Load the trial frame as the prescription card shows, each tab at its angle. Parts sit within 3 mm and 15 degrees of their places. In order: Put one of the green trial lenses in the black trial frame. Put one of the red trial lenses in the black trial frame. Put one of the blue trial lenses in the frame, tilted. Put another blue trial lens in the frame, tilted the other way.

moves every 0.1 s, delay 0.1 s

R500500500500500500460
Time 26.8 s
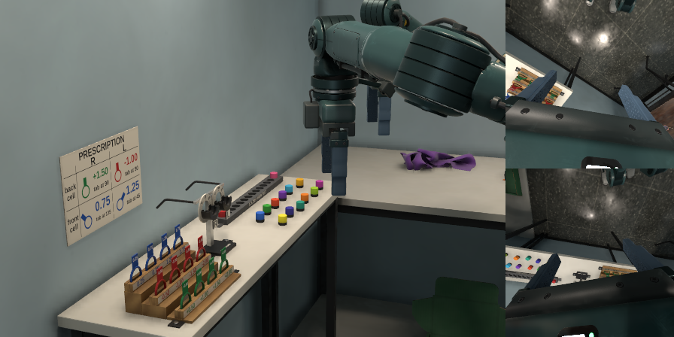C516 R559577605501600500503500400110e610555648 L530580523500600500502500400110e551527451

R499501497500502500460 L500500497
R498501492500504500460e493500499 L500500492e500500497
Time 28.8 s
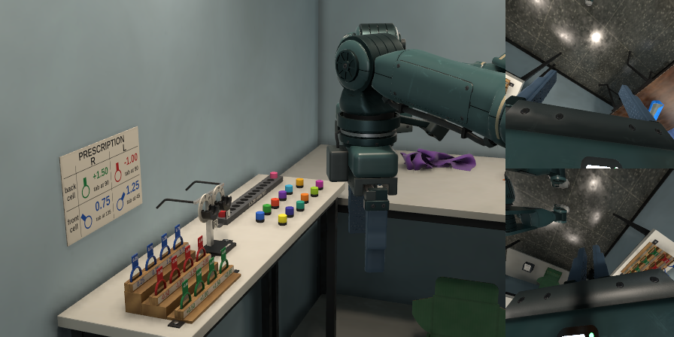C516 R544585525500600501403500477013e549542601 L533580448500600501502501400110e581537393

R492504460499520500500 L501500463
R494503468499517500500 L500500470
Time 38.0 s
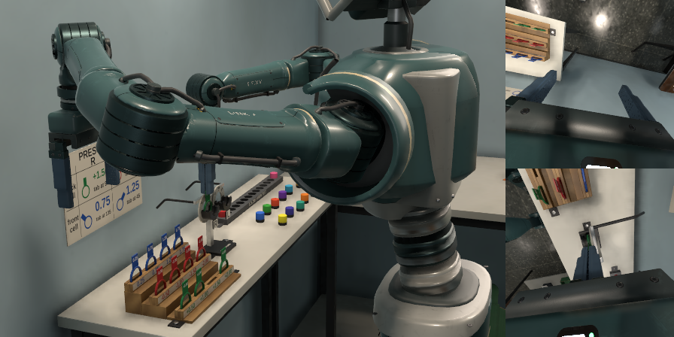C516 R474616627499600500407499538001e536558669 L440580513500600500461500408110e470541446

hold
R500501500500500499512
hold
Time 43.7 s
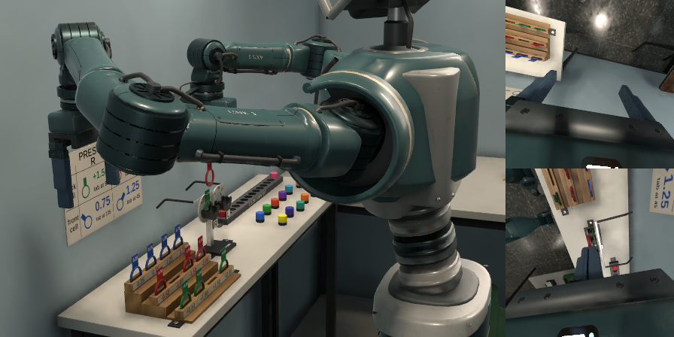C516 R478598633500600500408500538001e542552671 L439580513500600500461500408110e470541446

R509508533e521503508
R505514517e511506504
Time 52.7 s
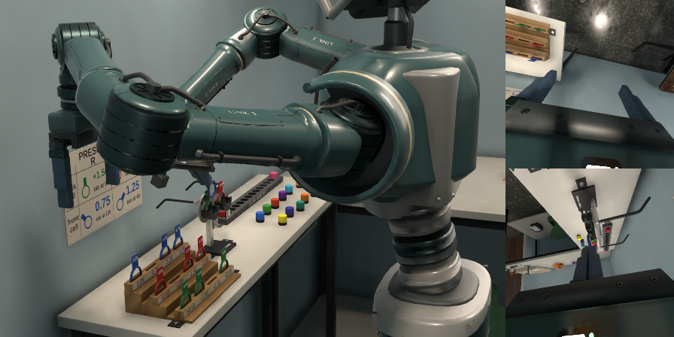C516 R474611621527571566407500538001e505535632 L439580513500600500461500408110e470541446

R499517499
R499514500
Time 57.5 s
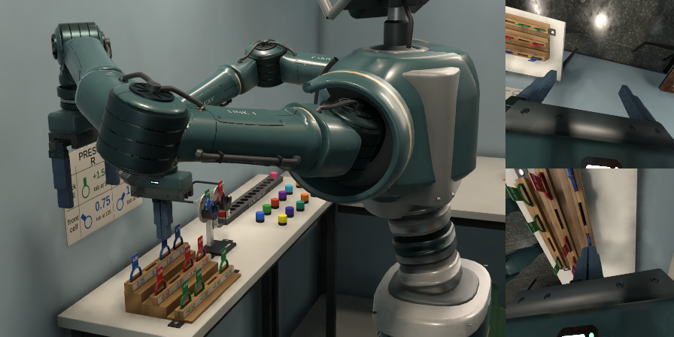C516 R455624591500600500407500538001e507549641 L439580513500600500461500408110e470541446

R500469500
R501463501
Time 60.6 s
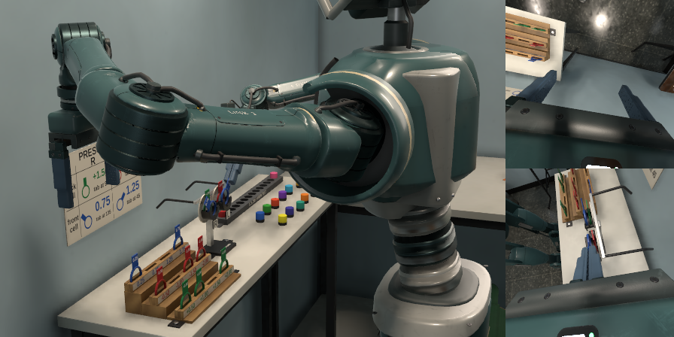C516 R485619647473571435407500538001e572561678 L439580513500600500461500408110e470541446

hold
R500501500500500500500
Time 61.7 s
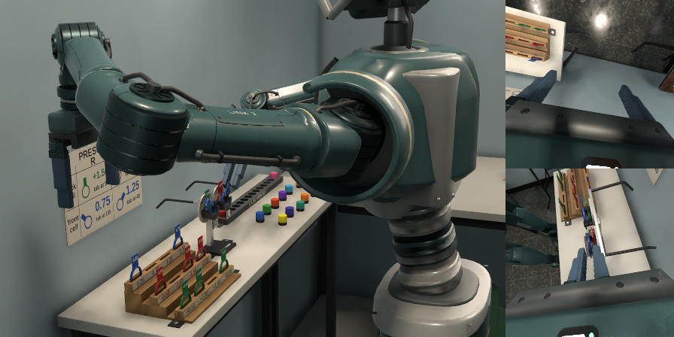C516 R485620647473571435407500538013e572562678 L439580513500600500461500408110e470541446

R505486510
R510476510
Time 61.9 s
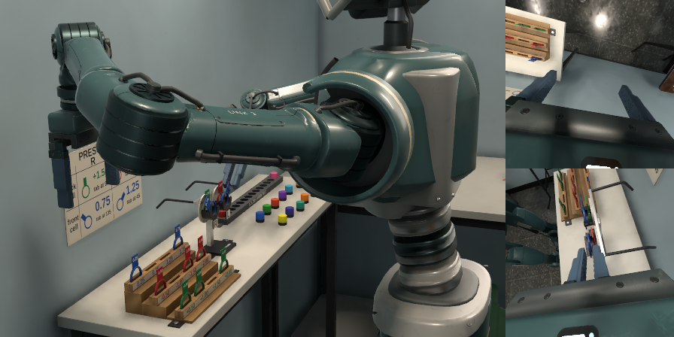C516 R486618649473571435407500538013e574561678 L439580513500600500461500408110e470541446

R516468506500500500532
R519461503
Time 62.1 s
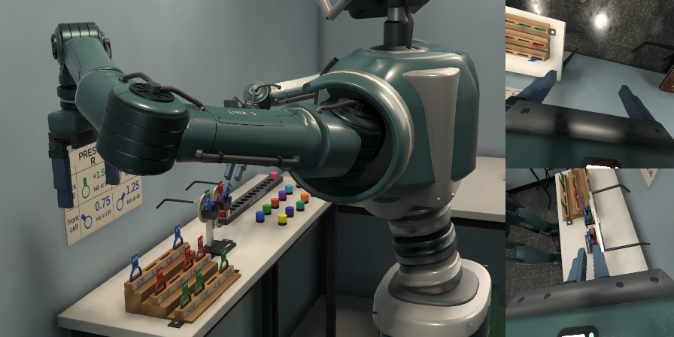C516 R488612651473571435408500538014e578559678 L439580513500600500461500408110e470541446

R521458500
R520461499
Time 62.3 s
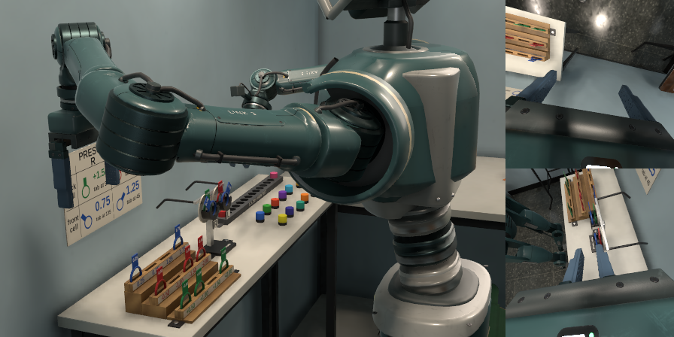C516 R492604651473571435408500538032e583557677 L440580513500600500461500408110e470541446

R518465499
R514472499
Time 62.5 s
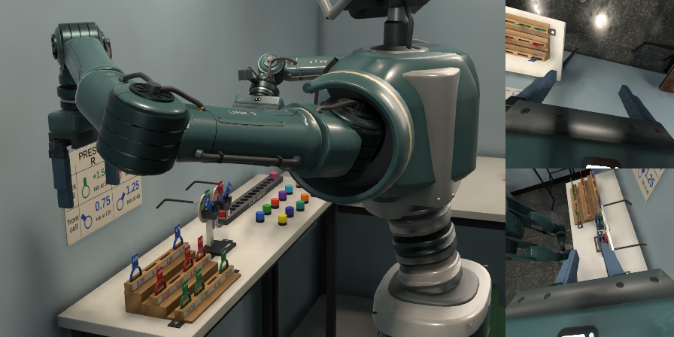C516 R497594651473571435408500538045e587556676 L440580513500600500461500408110e470541446

R510481499
R505491499
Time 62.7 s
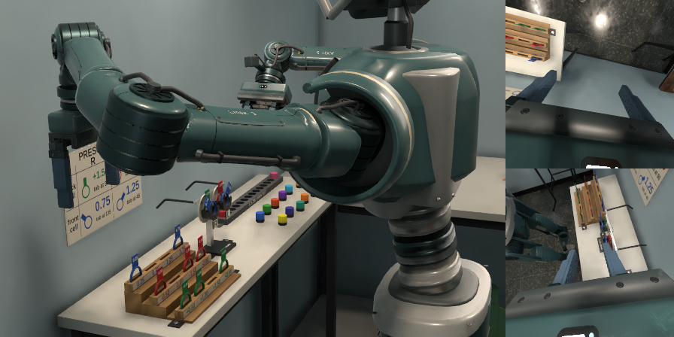C516 R499589651473571435408500538045e589556676 L440580513500600500461500408110e470541446

hold
hold
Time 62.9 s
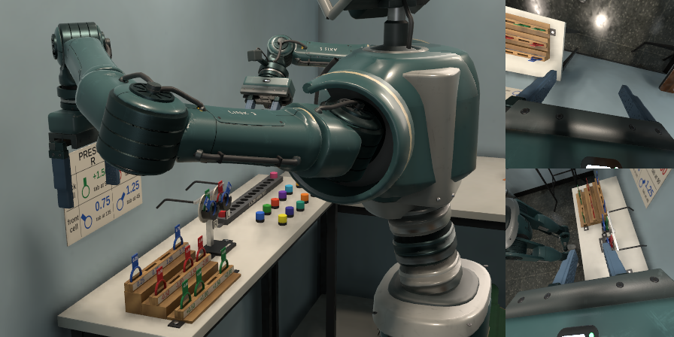C516 R500588650473571435408500538045e589556676 L439580513500600500461500408110e470541446

hold
hold
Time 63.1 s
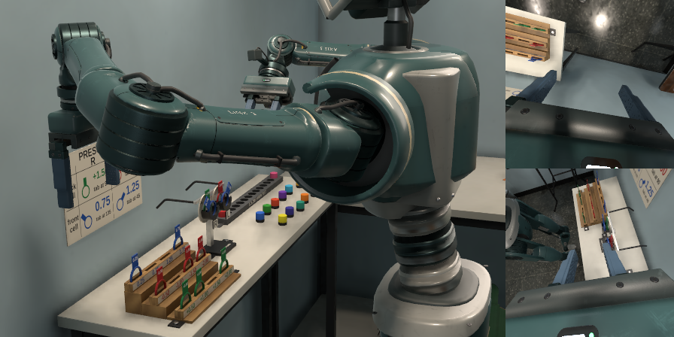C516 R500588650473571435408500538045e589556676 L439580513500600500461500408110e470541446

hold
hold
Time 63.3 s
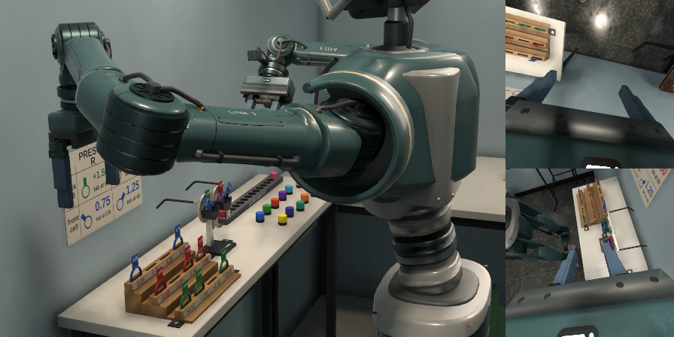C516 R500588650473571435408500538045e589556676 L440580513500600500461500408110e470541446

hold
hold
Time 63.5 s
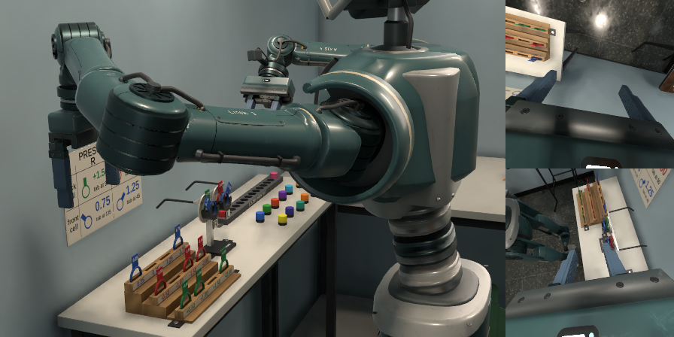C516 R500588651473571435408500538045e589556676 L439580513500600500461500408110e470541446

hold
hold
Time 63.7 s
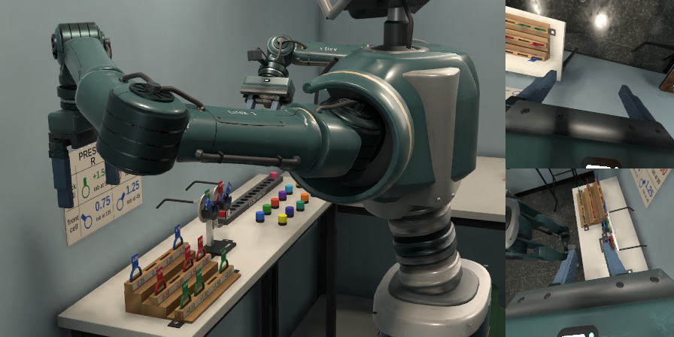C516 R500588651473571435408500538045e589556676 L439580513500600500461500408110e470541446

done
